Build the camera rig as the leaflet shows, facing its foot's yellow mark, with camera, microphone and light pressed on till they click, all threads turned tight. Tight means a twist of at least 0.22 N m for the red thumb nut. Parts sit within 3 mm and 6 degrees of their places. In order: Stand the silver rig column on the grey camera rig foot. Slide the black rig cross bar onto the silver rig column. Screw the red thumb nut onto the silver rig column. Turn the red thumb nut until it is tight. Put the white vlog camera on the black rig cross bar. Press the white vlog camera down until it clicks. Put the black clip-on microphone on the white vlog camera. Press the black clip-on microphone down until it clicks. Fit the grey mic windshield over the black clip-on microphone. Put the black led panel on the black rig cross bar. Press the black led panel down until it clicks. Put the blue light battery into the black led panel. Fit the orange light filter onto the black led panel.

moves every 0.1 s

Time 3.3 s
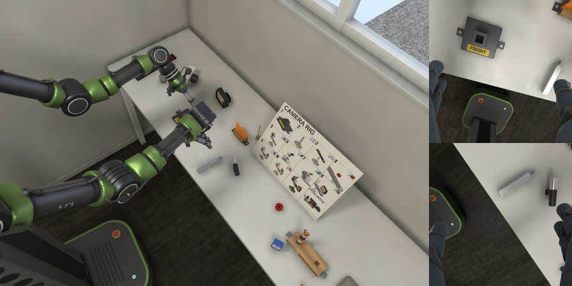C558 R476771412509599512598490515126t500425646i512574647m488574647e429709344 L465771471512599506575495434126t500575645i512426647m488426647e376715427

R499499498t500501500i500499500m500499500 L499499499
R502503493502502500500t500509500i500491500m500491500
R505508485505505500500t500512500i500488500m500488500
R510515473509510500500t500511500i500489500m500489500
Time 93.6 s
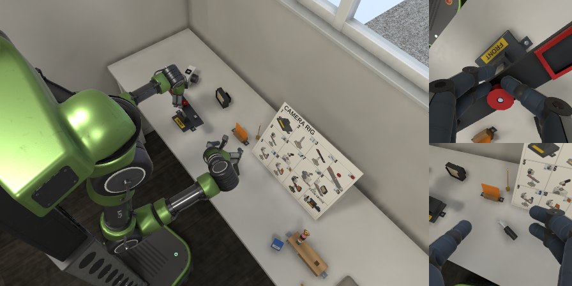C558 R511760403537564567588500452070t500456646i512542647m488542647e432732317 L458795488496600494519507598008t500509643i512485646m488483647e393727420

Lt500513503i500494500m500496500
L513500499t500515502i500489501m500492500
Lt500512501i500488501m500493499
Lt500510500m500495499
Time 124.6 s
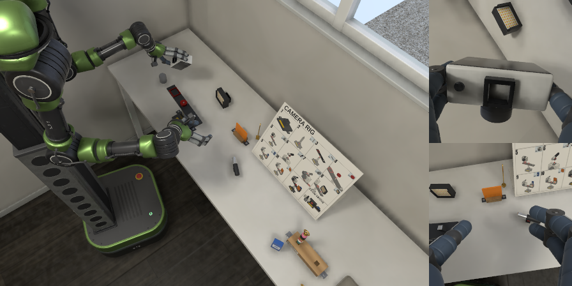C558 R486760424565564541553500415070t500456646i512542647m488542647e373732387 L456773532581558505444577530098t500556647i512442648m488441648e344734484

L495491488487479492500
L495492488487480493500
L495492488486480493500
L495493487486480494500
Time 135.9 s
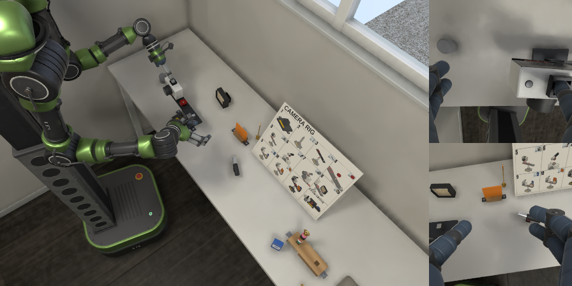C558 R485760423565564541553500415070t500456646i512542647m488542647e373732387 L441780522518598507553497415123t500572645i512432647m488432647e350734487

L499495500502500504500t500479506
L499492500504500504500
L499490500507500506500
L499487499512500508500t500491501
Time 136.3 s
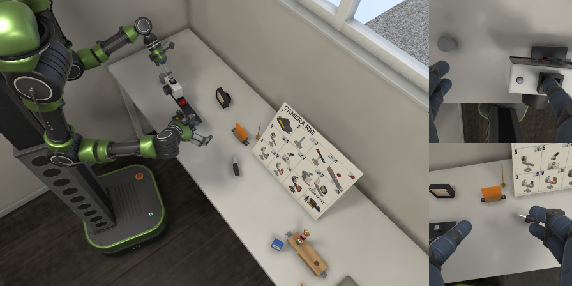C558 R486760423565565541553500415070t500456646i512542647m488542647e373732387 L442778521515599508553499415111t500561649i512432647m488432647e350734487

L500485499516500511500t500494501
L501484498518500512500t500495500
L501486497518500513500t500497500
L501489497515499511500t500498500
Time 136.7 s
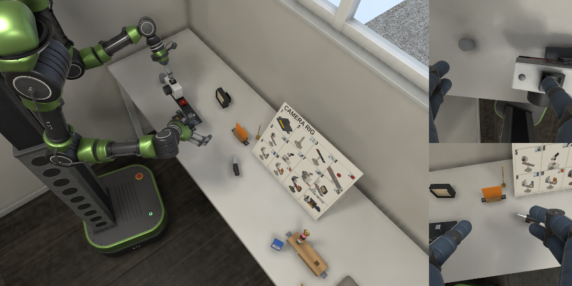C558 R486760423565564541553500415070t500456646i512542647m488542647e373732387 L442774521503597525552520417111t500561648i512432647m488432647e353734489

Lt500500499
Lt500502499
L499499500502500501500t500503499
Lt500503499
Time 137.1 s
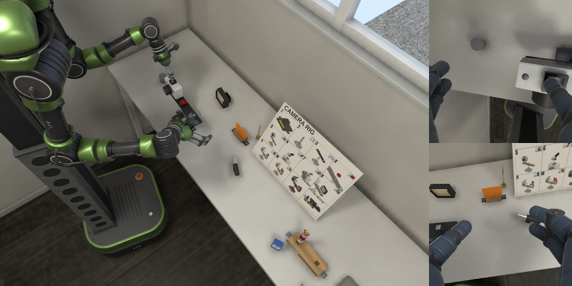C558 R486760424565564541553500415070t500456646i512542647m488542647e373732387 L442772521497594533551530419114t500563647i512432647m488432647e355734490

Lt500504499
Lt500504499
L500502498
L500504497t500502500
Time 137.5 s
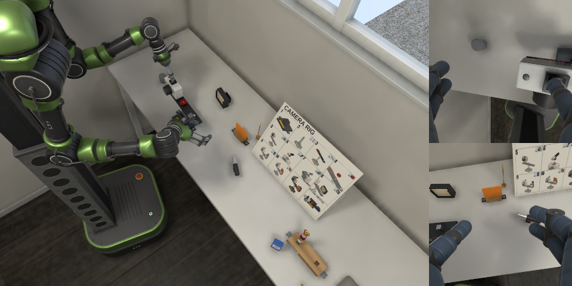C558 R486760424565564541553500415070t500456646i512542647m488542647e373732387 L442772521497594533551530420118t500568646i512432647m488432647e355734490

L499506498501500501500
L498508499t500501500
L498511500503500502500
L498515501504500503500t500502499
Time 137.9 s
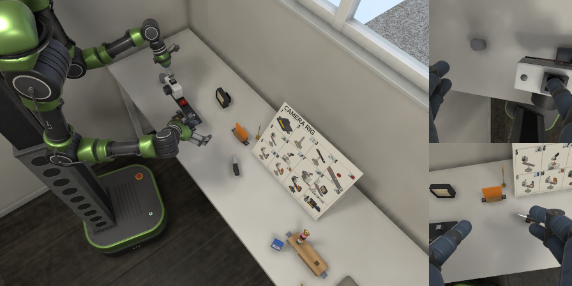C558 R486760424565564541553500415070t500456646i512542647m488542647e373732387 L442773520497594534551531420117t500567646i512432647m488432647e355734490

L498519501505500504500t500503499
L498523501506500505500t500504499
L498525501t500506499
L497527502507500507500t500507498
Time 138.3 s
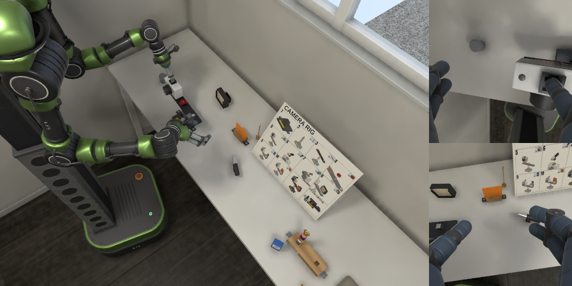C558 R485760423565564541553500415070t500456646i512542647m488542647e373731387 L442774520498594534551530419115t500564646i512432647m488432647e355734490

L497527502t500509498
Lt500511498
Lt500512497
Lt500513497
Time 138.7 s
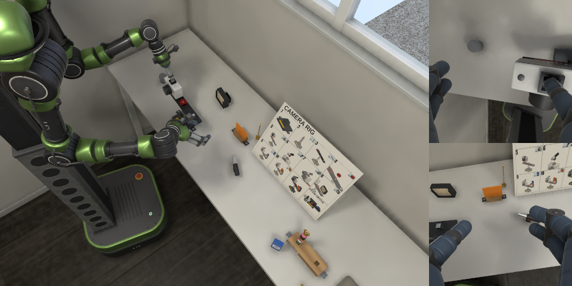C558 R485760423565564541553500415070t500456646i512542647m488542647e373732387 L442774520500595532551528419114t500563647i512432647m488432647e355734490

L497526501510499509500t500514496
Lt500515496
Lt500516496
Lt500517495
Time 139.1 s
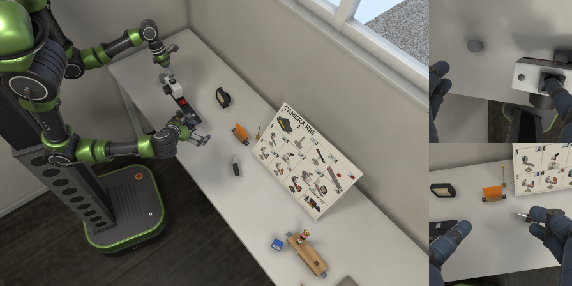C558 R485760423565564541553500415070t500456646i512542647m488542647e373732387 L442774520500595533551528419114t500564647i512432647m488432647e354734490

L498521501508499509500t500518495
L498511500505499507500t500519494
L499503499503499505500
L500497498503500504500t500518493
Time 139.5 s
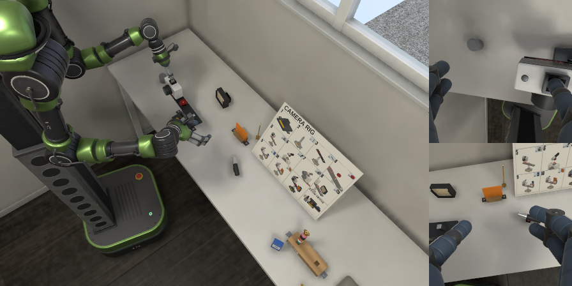C558 R485760424565564541553500415070t500456646i512542647m488542647e374732387 L442774521499595530552527419120t500570646i512432647m488432647e355734490

L501491497503500503500t500517493
L501485497t500512494
L500477495t500508496
L500468492t500504498
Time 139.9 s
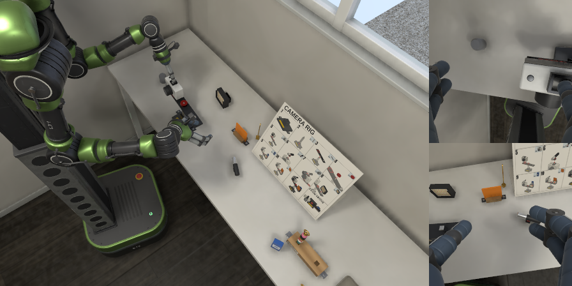C558 R486760424565565541553500415070t500456646i512542647m488542647e373732387 L442769520497595532551529419126t500581641i512432647m488432647e356734490

L499462489502500498500t500500499
L498460489502501494500t500490504
L495465488502502489500t500489504
L492473489503503483500t500491503
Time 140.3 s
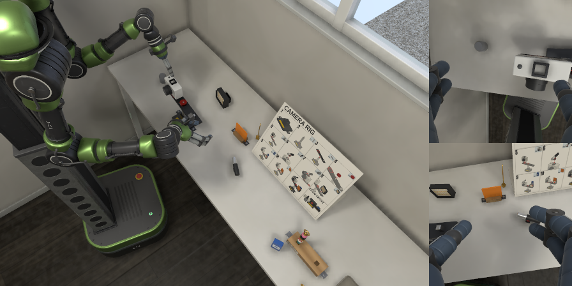C558 R486760424565564541553500415070t500456646i512542647m488542647e373732387 L442757516504594534552527419123t500573644i512432647m488432647e355734490

L489482490504504479500
L488488491504505477500
L488491491504505476500
L488493491504505476500
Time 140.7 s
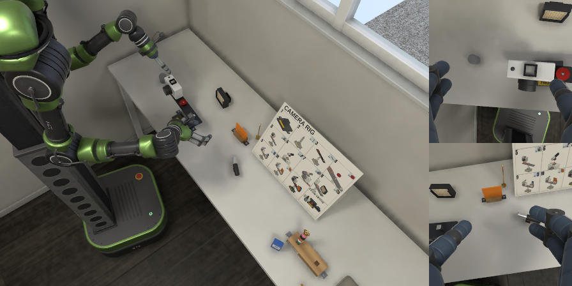C558 R486760424565564541553500415070t500456646i512542647m488542647e373732387 L439753514529588537553517417120t500570645i512432647m488432647e339733485

L488494492504505476500
L489495492504505476500
L489496493504504477500
L490496493504504478500
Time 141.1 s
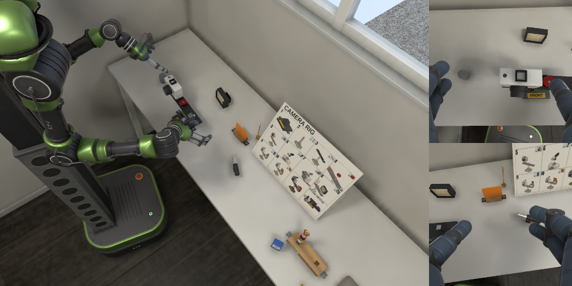C558 R486760424565564541553500415070t500456646i512542647m488542647e373732387 L437751511553576538552507415120t500570645i512432647m488432647e321728478

L491497494503503481500
L493497496502503485500
L495498498502502489500
L497499499501501494500
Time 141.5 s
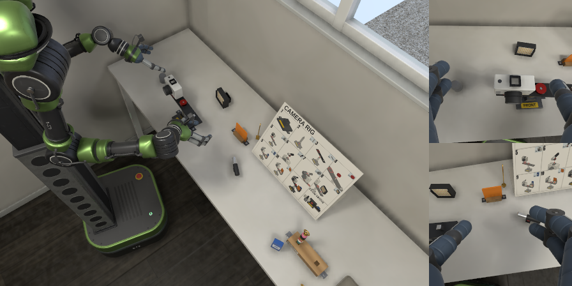C558 R486760424565564541553500415070t500456646i512542647m488542647e373732387 L435749510565565538550501413120t500570645i512432647m488432647e310722472

hold
hold
hold
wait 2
B500501503
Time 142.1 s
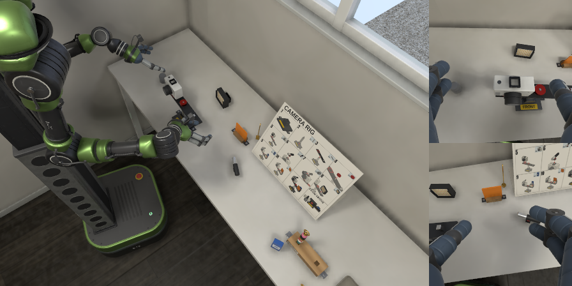C558 R486760424565564541553500415070t500456646i512542647m488542647e373732387 L435749510566564538550500413120t500570645i512432647m488432647e309721471

B500503514
B500507529
B500511544
B500515557
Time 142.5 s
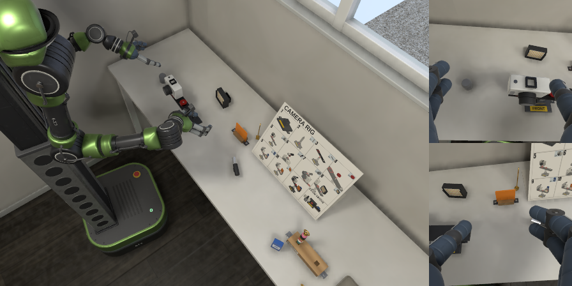C558 R485760438561564547561500421070t500456646i512542647m488542647e376732391 L426749519562564544558501418120t500570645i512432647m488432647e306721470

B500517567
B500518574
B500519577
B500519577
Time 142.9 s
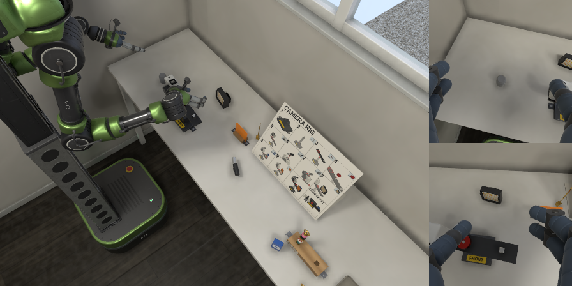C558 R477760472550565558576500435070t500456646i512542647m488542647e380732402 L403750539552564556573500432120t500570645i512432647m488432647e296721466

B500518573
B500516566
B500513555
B500510542
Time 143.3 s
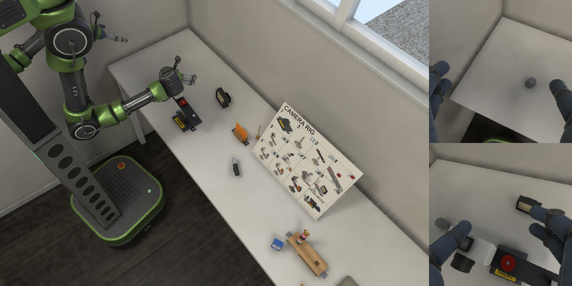C558 R465760499539565566586500449070t500456646i512542647m488542647e382732414 L380750552541564564584500446120t500570645i512432647m488432647e287721460

B500507527
B500503513
hold
hold
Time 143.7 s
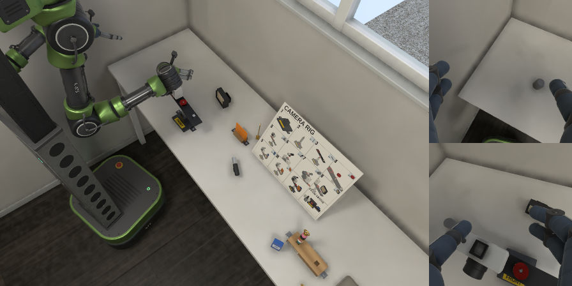C558 R462760504536564567588500453070t500456646i512542647m488542647e383732417 L375749553539564566586500449120t500570645i512432647m488432647e285721458

hold
hold
hold
hold
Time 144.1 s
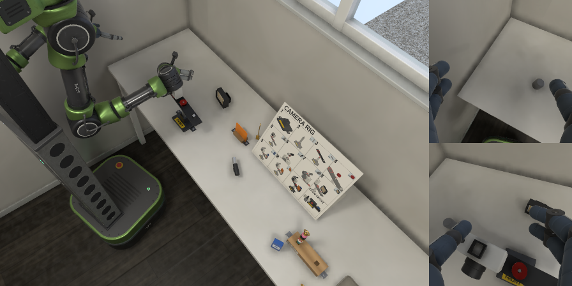C558 R463760503536564567588500453070t500456646i512542647m488542647e383732416 L376749553539564566586500449120t500570645i512432647m488432647e285721458

R509501499500504503500t500508500i500492500m500492500
R520504497501509506500t500503500i500498500m500498500
R533506493502514509500t500516498i500488499m500488499
R540508489502518512500t500505500i500495500m500495500
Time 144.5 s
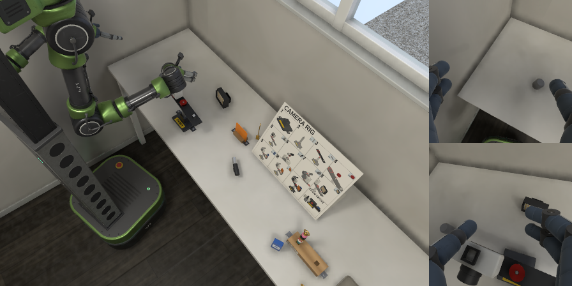C558 R469761502538566565583506444052t500466645i512535647m488535647e385732418 L376749553539564566586500449120t500570645i512432647m488432647e285721458

R543508485502520513500t500505500i500495500m500495500
R541509482502521514500t500507499i500494499m500494499
R539509479502522514500t500520495i500485497m500485497
R537509476502522514500t500504500i500496500m500496500
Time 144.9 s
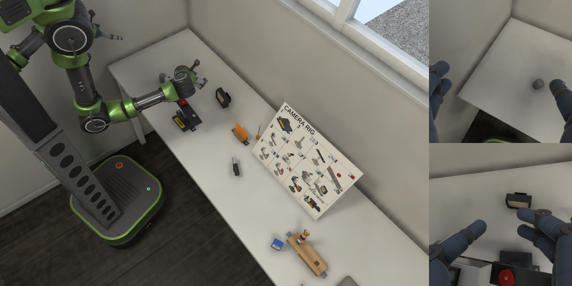C558 R483764496541571557566520427029t500479643i512525645m488525645e390733422 L376749553539564566586500449120t500570645i512432647m488432647e285721458

R535508474502522514500t500493502i500503501m500503501
R534509473502522514500
R533509472502522514500
R532509472502522514500i500502500m500502500
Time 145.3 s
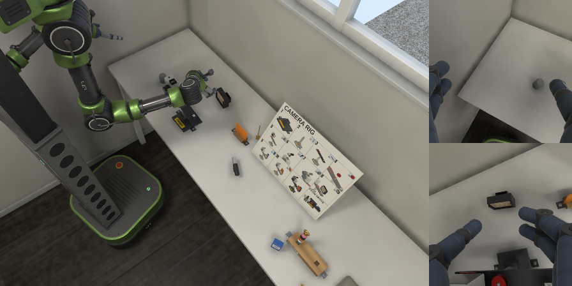C558 R494767488542576549542531415045t500468646i512530647m488530647e394734425 L376749553539564566586500449120t500570645i512432647m488432647e285721458

R530509471502522514500
R529509470502522514500
R527509469502522514500
R526510468502522514500
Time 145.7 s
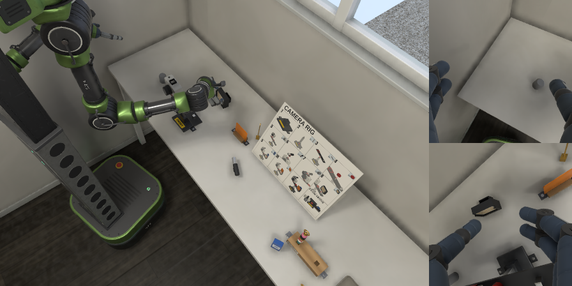C558 R503771478540582541515538409046t500468646i512531646m488531646e398734426 L376749553539564566586500449120t500570645i512432647m488432647e285721458

R526509467502522514500
R525510467502522514500
R524510466502522514500
R523511466502522514500
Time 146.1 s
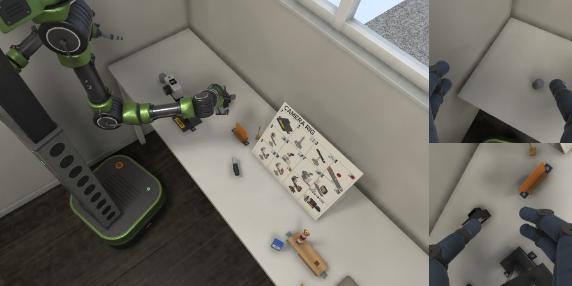C558 R511774467536587534487540409046t500468646i512531646m488531646e402734427 L376749553539564566586500449120t500570645i512432647m488432647e285721458

R522511466502522514500
R522511465502522514500
R520511465502522514500
R519512465502522514500
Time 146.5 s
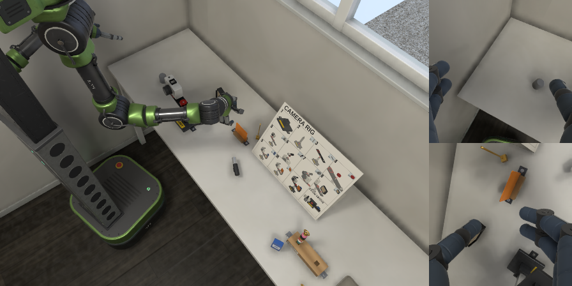C558 R518778456529592528459538417046t500468646i512531646m488531646e408734427 L376749553539564566586500449120t500570645i512432647m488432647e285721458

R517513464502522514500
R517513464502521514500
R515514463501521514500
R514515463501521514500
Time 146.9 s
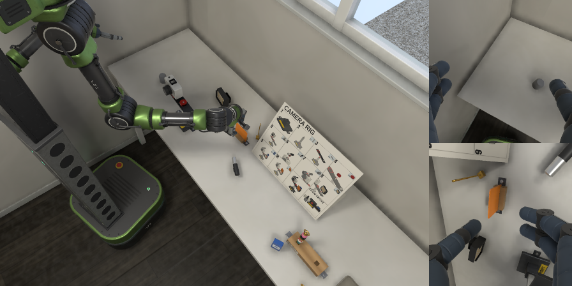C558 R523783444520595525435532431046t500468646i512531646m488531646e414733426 L376749553539564566586500449120t500570645i512432647m488432647e285721458

R512516463501522514500
R511516463502522514500
R508517462502522514500
R506519462502522514500
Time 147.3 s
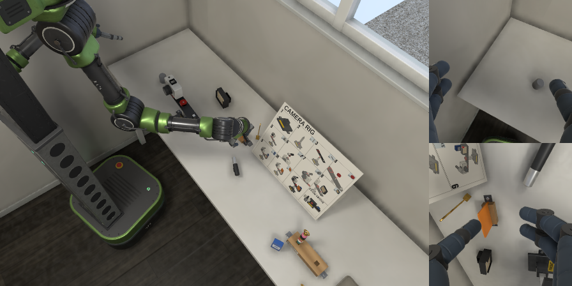C558 R527789432510597524416521450046t500468646i512531646m488531646e421732424 L376749553539564566586500449120t500570645i512432647m488432647e285721458

R503521462502522514500
R500522462501521514500
R496523464501520513500
R493523467501518512500
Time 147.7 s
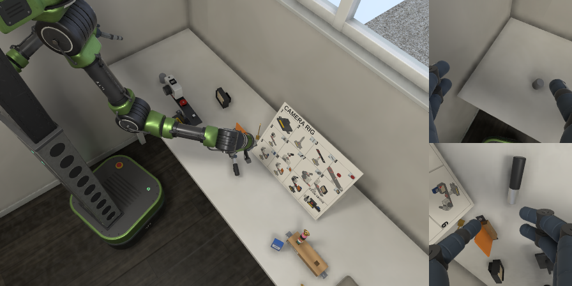C558 R527796420501597524405508471046t500468646i512531646m488531646e426731421 L376749553539564566586500449120t500570645i512432647m488432647e285721458

R491520473501515509500
R491516479501512507500
R493510487
R496505494500504502500
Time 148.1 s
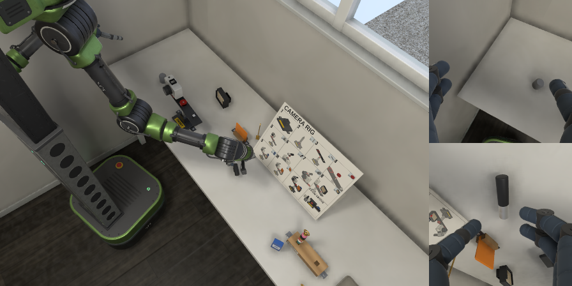C558 R524802413496596526401501484046t500468646i512531646m488531646e428730419 L376749553539564566586500449120t500570645i512432647m488432647e285721458

hold
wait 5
R499499501
hold
hold
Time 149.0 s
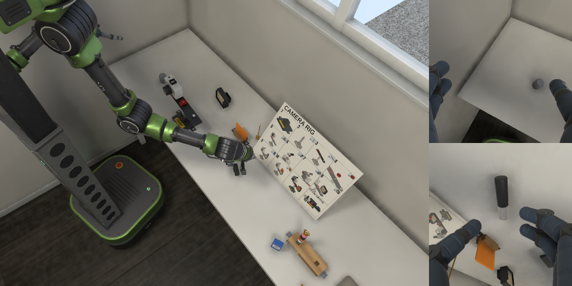C558 R524802414496597526401500484046t500468646i512531646m488531646e428730419 L376749553539564566586500449120t500570645i512432647m488432647e285721458

R497506502
R495514503
R494524505
R495530506500501500500
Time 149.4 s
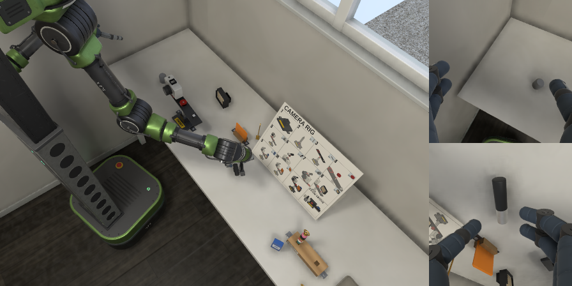C558 R523807414496597526401500484046t500468646i512531646m488531646e428730419 L376749553539564566586500449120t500570645i512432647m488432647e285721458

R496533507
R496533506
R497530506
R497525505t500505500i500496500m500496500
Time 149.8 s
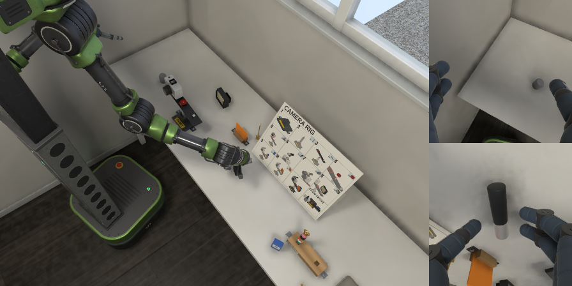C558 R522818417496596526401500485046t500468646i512531646m488531646e430729419 L376749553539564566586500449120t500570645i512432647m488432647e285721458

R498519504i500495500m500495500
R499513503t500505500i500495500m500495500
R499507502t500503499i500498500m500498500
Rt500508498i500494499m500494499
